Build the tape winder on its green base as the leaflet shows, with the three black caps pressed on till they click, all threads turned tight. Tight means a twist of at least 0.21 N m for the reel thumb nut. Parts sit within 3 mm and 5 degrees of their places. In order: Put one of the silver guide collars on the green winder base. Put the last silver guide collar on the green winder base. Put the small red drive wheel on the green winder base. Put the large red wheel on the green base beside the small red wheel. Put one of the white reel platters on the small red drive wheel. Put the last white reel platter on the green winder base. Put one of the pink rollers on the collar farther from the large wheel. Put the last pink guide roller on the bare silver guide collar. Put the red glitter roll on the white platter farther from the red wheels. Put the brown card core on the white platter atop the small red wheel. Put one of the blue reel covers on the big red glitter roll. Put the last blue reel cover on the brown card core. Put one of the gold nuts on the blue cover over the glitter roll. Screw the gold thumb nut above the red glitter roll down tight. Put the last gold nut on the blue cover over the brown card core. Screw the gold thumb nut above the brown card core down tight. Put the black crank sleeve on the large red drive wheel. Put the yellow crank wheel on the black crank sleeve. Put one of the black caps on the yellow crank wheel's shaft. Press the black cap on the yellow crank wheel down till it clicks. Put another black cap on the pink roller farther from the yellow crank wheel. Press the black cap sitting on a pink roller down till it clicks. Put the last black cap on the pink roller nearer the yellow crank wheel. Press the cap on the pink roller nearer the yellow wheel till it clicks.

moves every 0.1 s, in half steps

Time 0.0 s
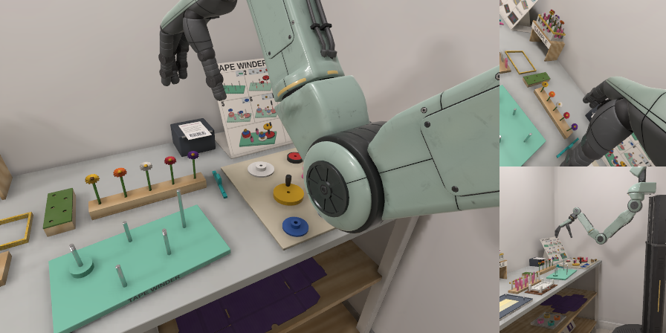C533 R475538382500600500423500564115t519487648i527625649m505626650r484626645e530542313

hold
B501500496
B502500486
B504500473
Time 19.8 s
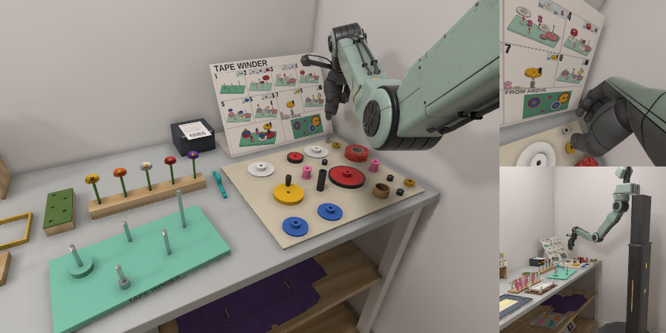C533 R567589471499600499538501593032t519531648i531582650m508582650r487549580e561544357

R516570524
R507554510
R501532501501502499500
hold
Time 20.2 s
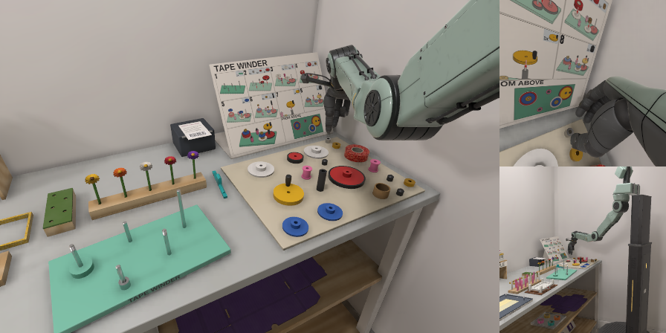C533 R570601475500600499541501591032t519531648i531582650m508582650r487549580e562541359

R500502500
hold
R500502500t500501500m500499499
R500512500t501502500m500498499
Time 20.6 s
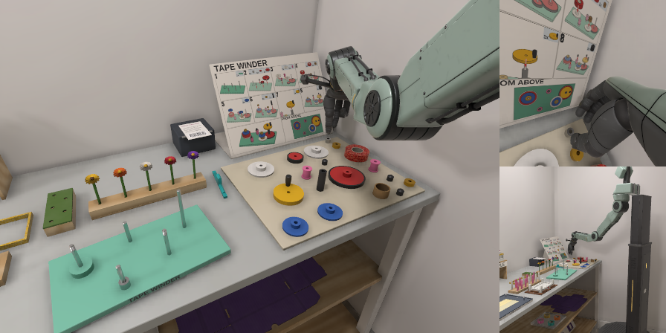C533 R570601475500600500541500591032t519531648i531582650m508582650r487549580e562542359

R499526499t501506499i499498500m500497499r500500498
R499538499t500501500i500498500m500500501r500500501
R499544501t500502500m500499500r500500499
R500540500t500498500m500500501r500500501
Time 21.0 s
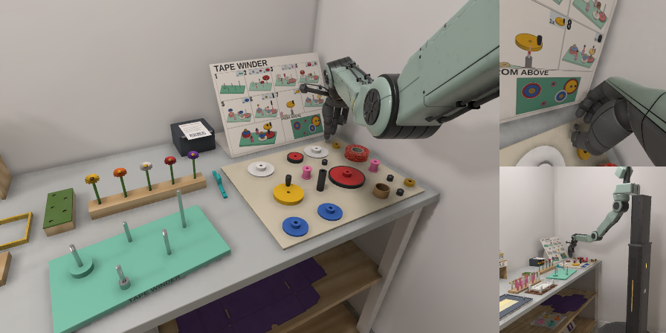C533 R570609475500600499541501591027t520534648i531580650m508580650r487548579e562541360

R500530500t500502500i500497500m500496500
R500516500t500500501i499500500m500499500
R500504500t500505500i500498500m500498499r500500499
Rt500500501m500498500r500500501
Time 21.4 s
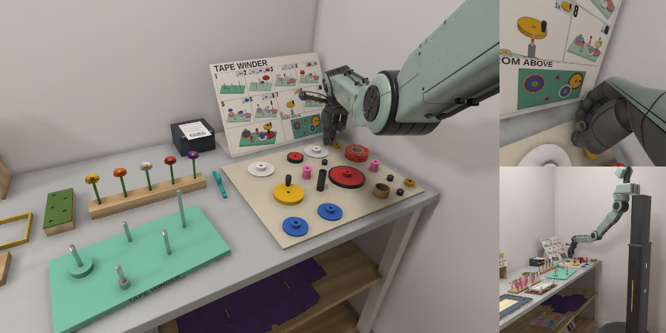C533 R570613475500600500541500591024t520535649i530579650m508578650r487548579e562540361

Rt500503500i500496500m500496500r500500501
Rt500504500i500496500m500496500
Rt500505500i500496500m500495500
Rt500505500i500496500m500496500
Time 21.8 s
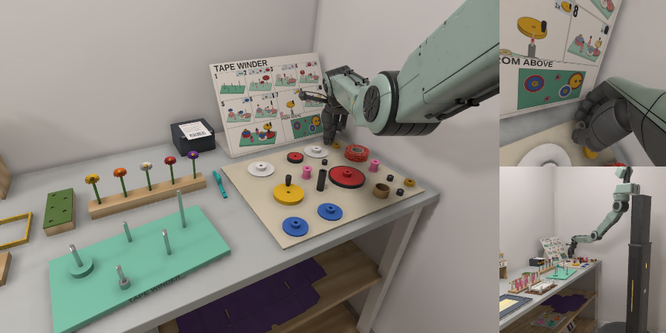C533 R570613474500600500541500591015t520539649i531574650m508573650r487548580e562540361

Rt500505500i500495500m500496500
Rt500503500i500495500m500495500
Rt499500500i500495500m501500500
Ri500495500
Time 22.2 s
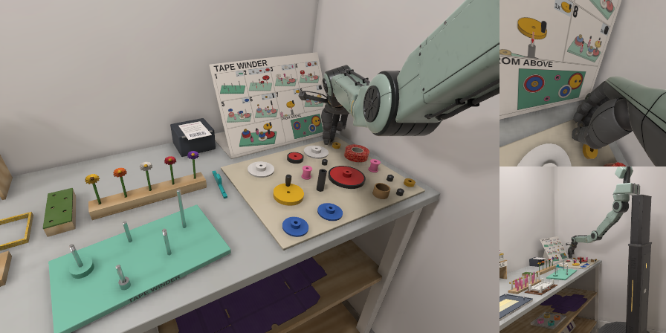C533 R570613474500600500541500591009t520541649i531569650m508570651r487548580e562540361

Rt500507498i500499499m500497498r500500499
Rt501512497i499499499m499494498r500500496
Ri499499499
Rt501510497i499497499r500500496
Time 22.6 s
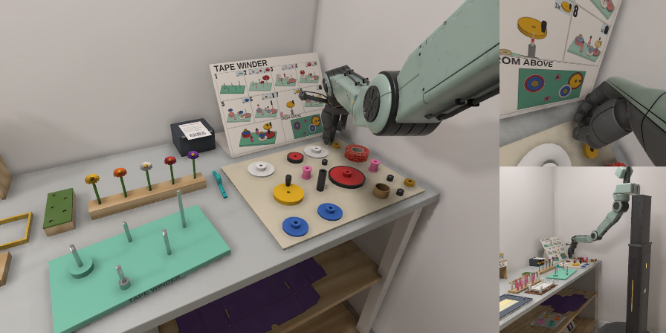C533 R570613474500600500541500591007t520543649i531569650m508570650r487549577e562540361

Rr500500497
Rr500500497
Rt500508498r500500497
R500492500r500501497
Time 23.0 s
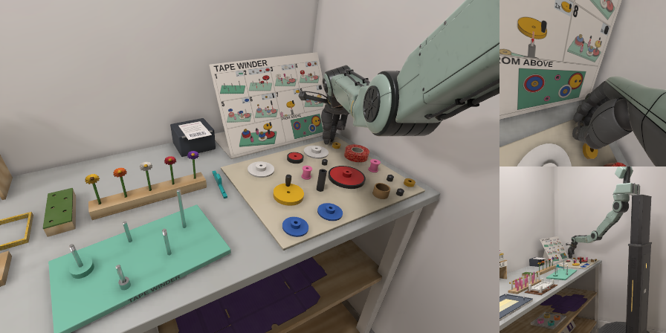C533 R570613474500600500541500591007t520543649i531569650m508570650r487549573e562540360

R500468500
R495442497500498500500r500501497
R485420489500496500500
R471414480500494500500t501511496i499495498m500494497r500501497
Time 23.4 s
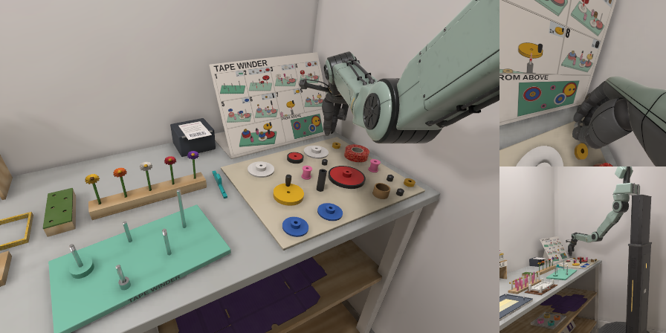C533 R568602473500600500540500592007t520543649i531569650m508570650r487550570e561543358

R452422468500490500500t501512496i499494498m500493497
R435440454499484501500r500502499
R421464445499480501500
R411484440497480500500
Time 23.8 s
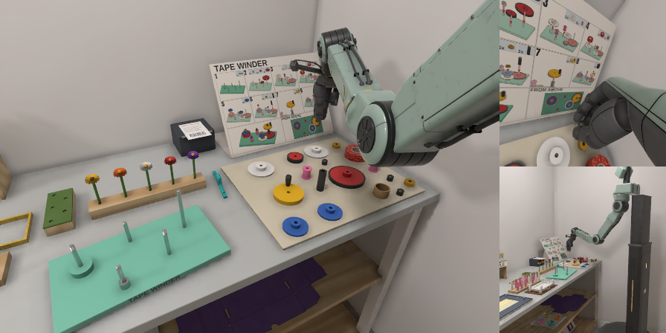C533 R555588464500600501529499596007t520543649i531569650m508570650r487552568e557550350

R410496438497480500500
R411500437500480500500
R413502436499478501500
R413502436499478501500
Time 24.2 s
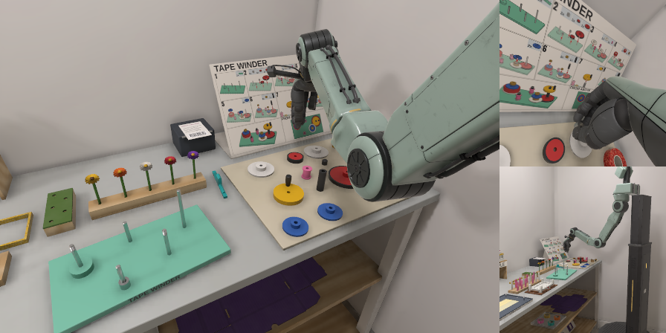C533 R538588452500600501517499599007t520543649i531569650m508569650r487552568e552557339

R413502436497480500500
R414502434497480500500
R413500433499478501500
R414500432499478501500
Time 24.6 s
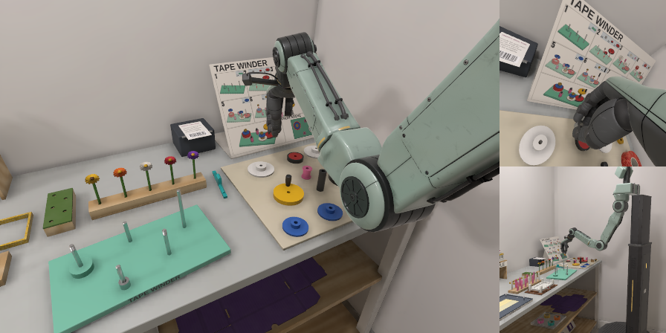C533 R517588436500600501499499600007t520543649i531569650m508569650r487552568e548561329

R417502432499480501500
R419502430499480501500
R419500430499480501500
R419500430499478501500
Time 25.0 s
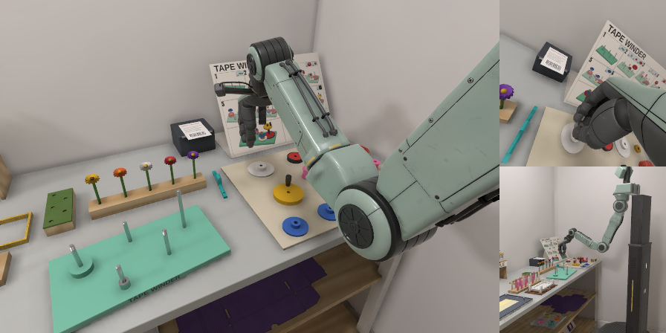C533 R501588423500600501485499599007t520543649i531569650m508569650r487552568e545564321

R419500428499478501500
R422502425500480500500
R423500426500480500500t501510497i499495498m500494497
R423500426499478501500t501511497
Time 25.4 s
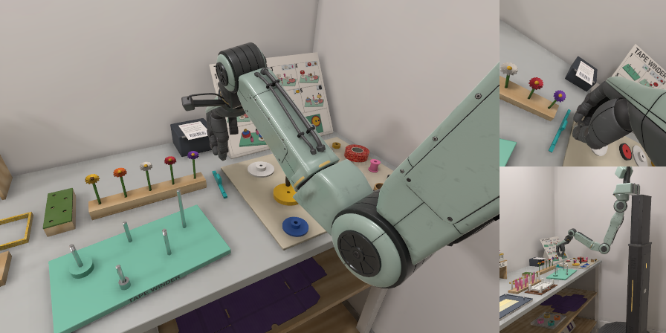C533 R482588405500600501468499595007t520543649i531568650m508570650r487552568e542566314

R423500426499478501500
R425500425499480501500
R426500424499480501500
R428500422497480500500
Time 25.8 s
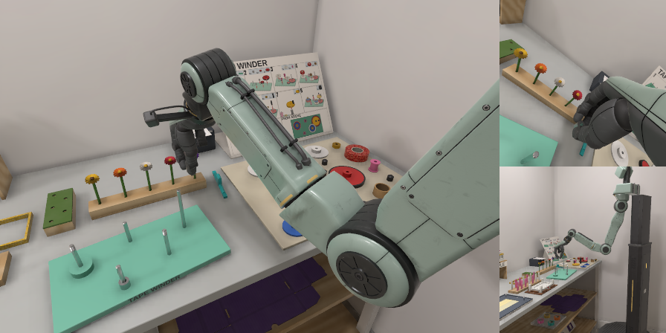C533 R465588388500600501454499589007t520543649i531568650m508569650r487552568e539566309

R429500421497480500500
R429500421499480501500
R429502421499480501500
R431504423499480501500
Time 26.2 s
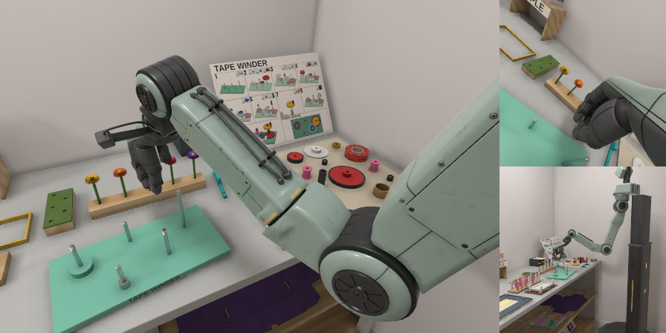C533 R449588371500600500441500581007t520543649i531568650m508569650r487552568e536566305

R436510429499480501500
R448520442499484501500
R469532469
R488534489501496501500
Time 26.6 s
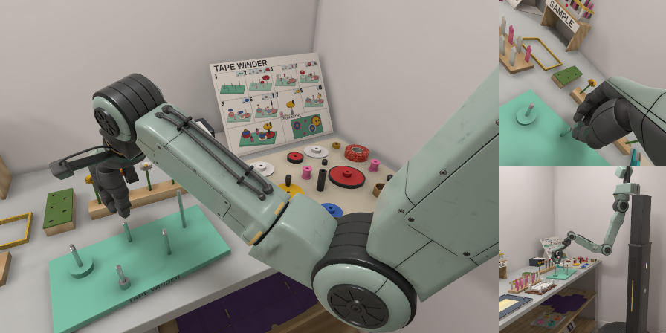C533 R438591359500600500432500574007t520543649i531568650m508569650r487552568e533566302

R499520499m499494498
R503506500499500501500t500508498i499496499m499496499
hold
hold
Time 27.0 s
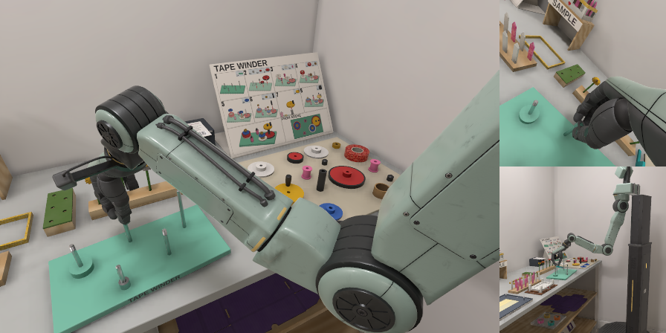C533 R438595358500600500432500573007t520543649i531569650m508570650r487552568e534566302

Rm500495498
R500504500
R501506501
R503508500
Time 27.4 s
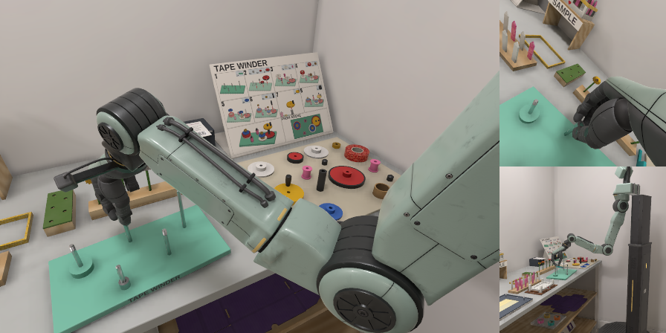C533 R438596358500600500432500573007t520543649i531568650m508569650r487552568e534566301

R500508500
R500510500
R500510500
R500510500
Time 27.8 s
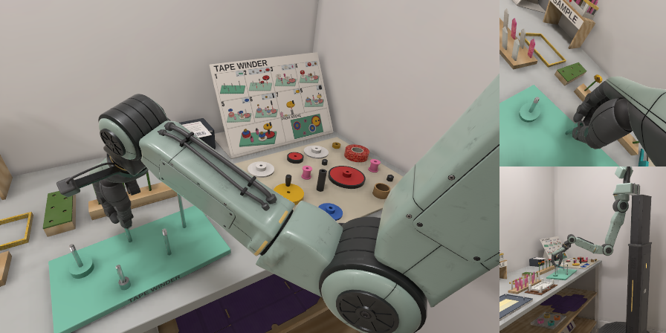C533 R438598358500600500432500573007t520542649i531568650m508569650r487552568e535567301

R500510500
Rt501510497
Rt501511497i499495498m500495498
R501500499t500509497i499496498m500496498
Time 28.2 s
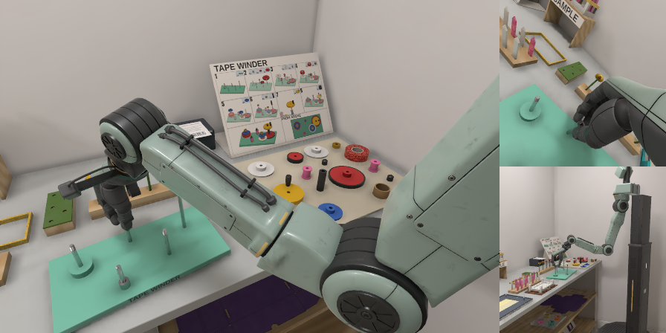C533 R438599358500600500432500573007t520543649i531569650m508569650r487552568e535567301

hold
R501504499m500495498
R500518500t500507498
R500532500
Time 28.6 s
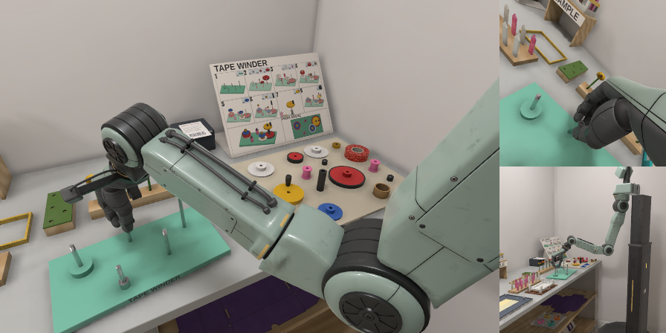C533 R438602358500600500432500573007t520543649i531569649m508570650r487552568e536567301

R501540499t500509498i499495499m500494498
R501542499t500506498i499497499m500496498
R501538499t500501500i500499500m500499500
R501528499t500500499i500500499m500499500
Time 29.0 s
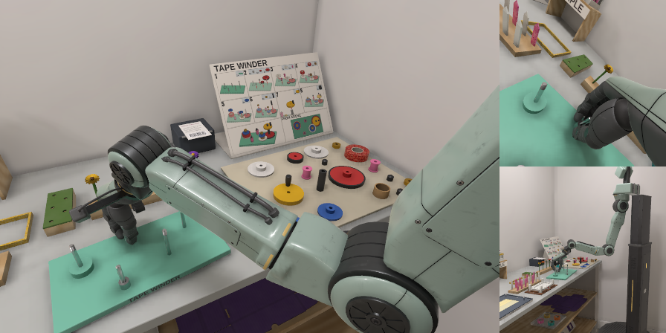C533 R438610358500600500432500573009t520542649i531570650m508571651r487552568e537567300

R501514499t500499500m500500499
Ri500501500m500500499
Rt500499500m500501500
Rt500497500i500503500m500503500
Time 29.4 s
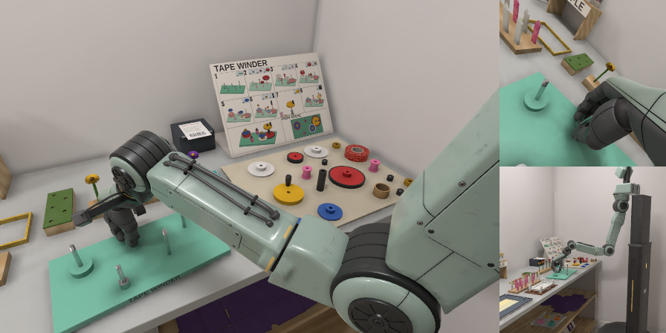C533 R438611358500600500432500573011t520541649i531571650m508572650r487552568e538568300

Rt500493500i499507500m500507500r500498504
Rt500494500i499508500m500507499r500497507
Ri500504500m500504500r500497508
Ri501500500m500499500r500499506
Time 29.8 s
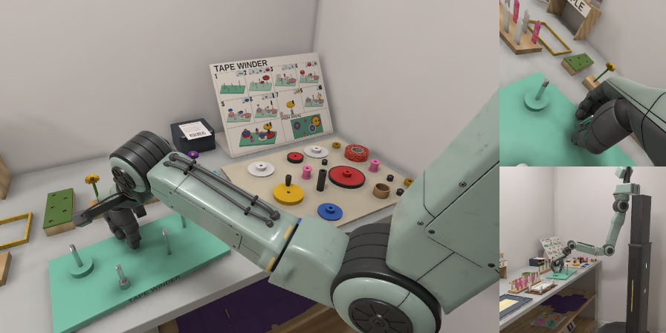C533 R438611358500600500432500573024t520535649i531579650m508579650r487549576e538568300

Ri500498500m500499500r500500505
Ri500499500m500499500r500500503
hold
hold
R500476500
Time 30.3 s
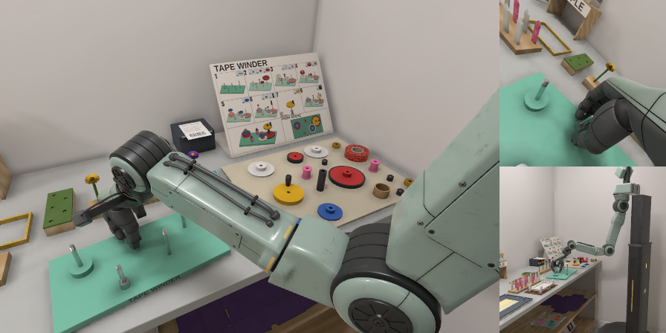C533 R438611358500600500432500573023t520535649i531577650m508578650r487549579e538568300

R500448500
R501420501
R511410506500502500500t500498500i500502500m500502500
R543432518499504499500t500495500i500506500m500505500
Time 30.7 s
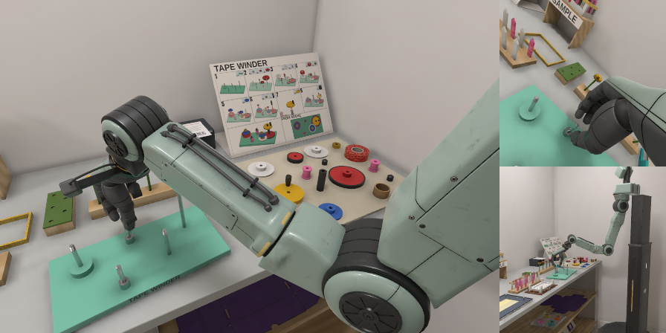C533 R439598358499600500432499573023t520535649i531577650m508578650r487549579e535567301

R576464531499508499500t500492500i500509500m500508500
R594488539499510499500t500490500i500510500m500510500
R600498542500510500500t500489500i500510500m500511500
R601502544501510499500t500489500i500510500m500511500
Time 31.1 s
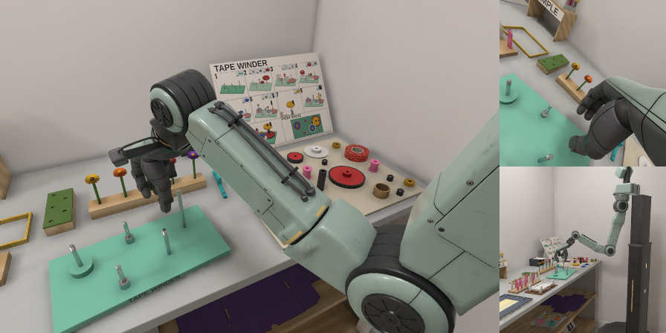C533 R458591366499600500437499578047t520523649i531590650m508590650r487549579e544569300

R598502544500510497500t500490500i500509500m500509500
R595500546500510497500
R594500550500510500500
R592502555500510500500
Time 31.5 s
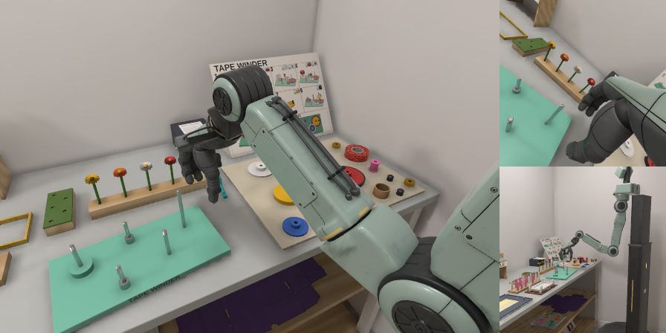C533 R479591376499600500443500582065t520514649i531598650m508598650r487549579e553571297

R589500560500510497500
R584500564500512497500
R581500567501512499500
R578502569501510499500
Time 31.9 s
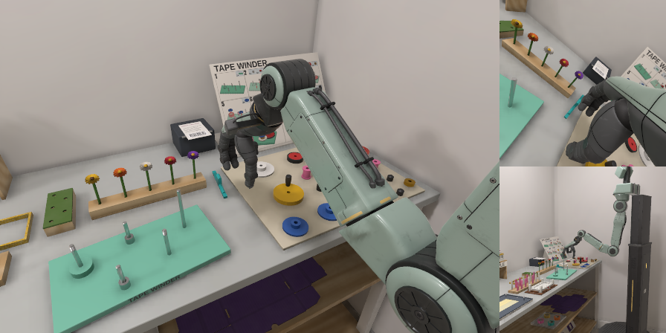C533 R498591390499600500450500586065t520514649i531598650m508598650r487549579e555571299

R575500575501510499500
R571498579501510499500
R568500582500510497500
R565500584500512497500
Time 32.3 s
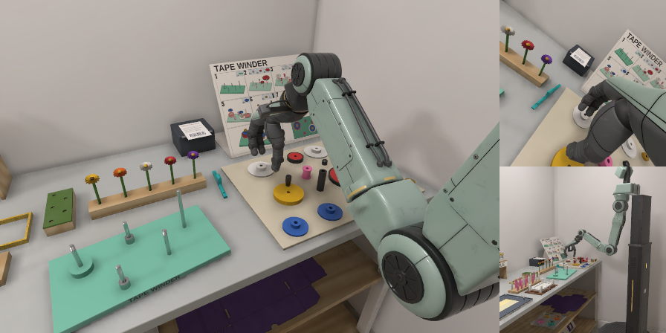C533 R512591405499600500455500589066t520514649i531598650m508598650r487549579e555569308

R561500585501512499500
R558500588503510500500
R555498591501510499500
R552498593501510499500
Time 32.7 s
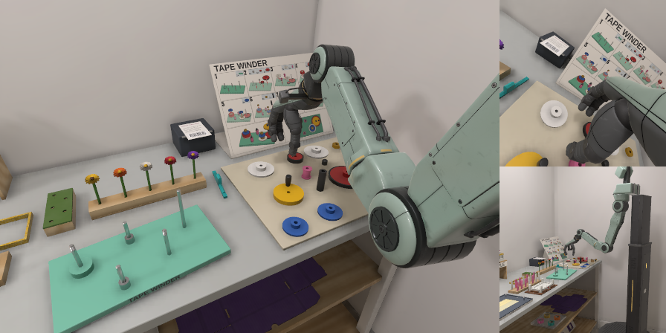C533 R527591427500600499463500593066t520514649i531598650m508598650r487549579e556565322

R549504590501510499500
R543524577501508499500
R535540560503508500500
R519546534
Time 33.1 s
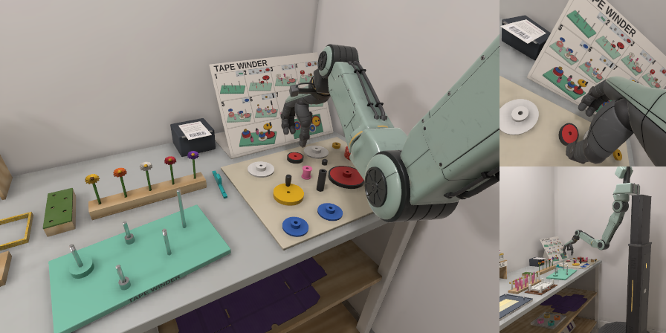C533 R537596444500600499469501595066t520514649i531598650m508598650r487549579e558560334

R506542513
R499524501501500499500
hold
hold
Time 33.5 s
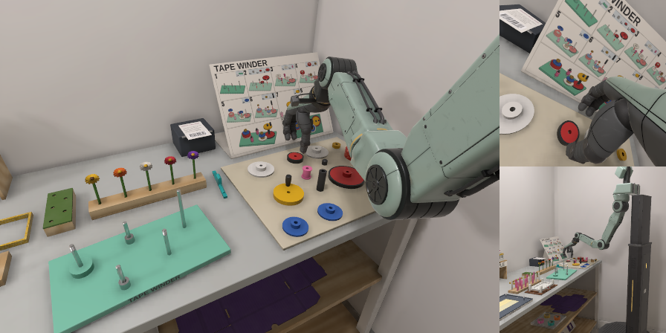C533 R538601446500600500470500595066t520514649i531598650m508598650r487549579e558560334

hold
R500516500t500501500i500499500m500499500
R500532500
R499542499
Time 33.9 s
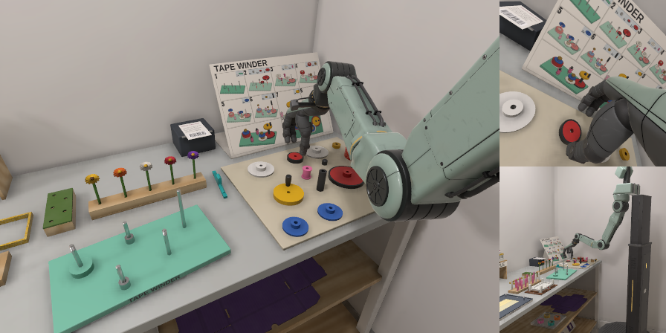C533 R538605446500600500470500595064t520514649i531598650m508598650r487549579e558560334

R499544499t500502500i500498500m500498500
R500538500t500505500i500495500m500495500
R500528500i500498500m500498500
R500514500t500501500m500499500
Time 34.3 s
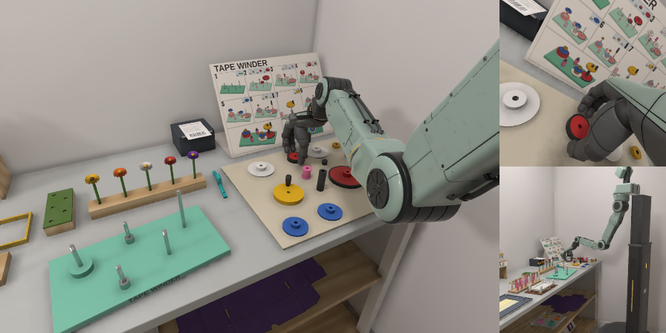C533 R537613446500600500470500595057t520518649i531594650m508594650r487549579e558561333

Ri500499500m500499500
Rt500506499i500496500m500496499r500500499
Rt501514498i499493499m500493498r500500496
Rt501518497i499491499m500491498
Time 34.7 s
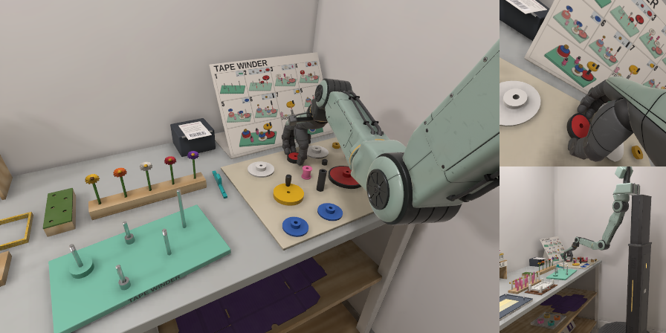C533 R537613445500600500470500595048t520524648i531591650m508591649r487549578e558561333

R500500500t501515498i499492499m500492499r500500496
Ri500492499m500491499r500500497
Rt500514497i500492499m500490498r500500497
Rt500516497i499491499r500501497
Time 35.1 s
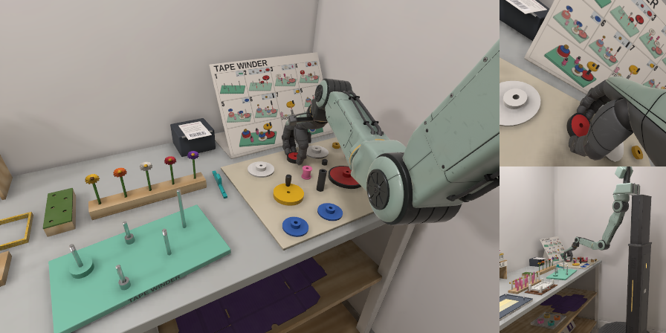C533 R537613445500600500470500595044t520525648i531588649m508589649r487549573e558561333

Rr500501497
hold
Rr500501497
R500488500
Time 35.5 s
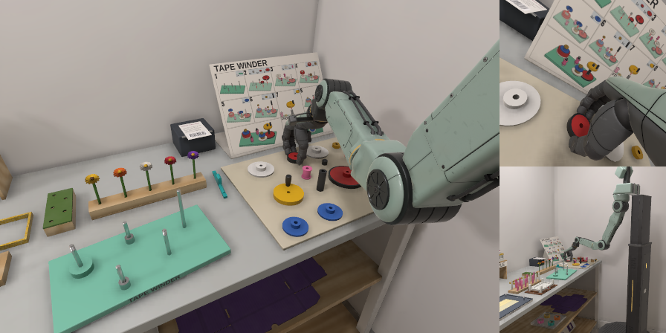C533 R537613446500600500470500595044t520525648i531588650m508589649r487550570e558561332

R500462500
R496434496r500501499
R491410490500498500500
R481404476500496500500
